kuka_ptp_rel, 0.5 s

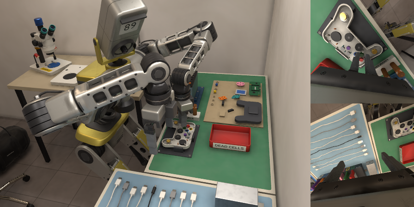R joints 158 60 -131 105 -56 103 -143, 354 -317 247, 0 0 -100, 0 100 0, 110. L joints 111 14 -103 117 -74 75 -42, 304 -3 54, 0 0 -100, -64 77 0, 16. Torso joints 278. Base. Camera 607 -848 738, -37 75 -54, 92 39 -9

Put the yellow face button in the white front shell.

L: PTP_REL {A1 4.56, A2 18.23, A3 2.32, A4 6.34, A5 4.69, A6 6.93, A7 -13.61}
L: GRIP(23.4)
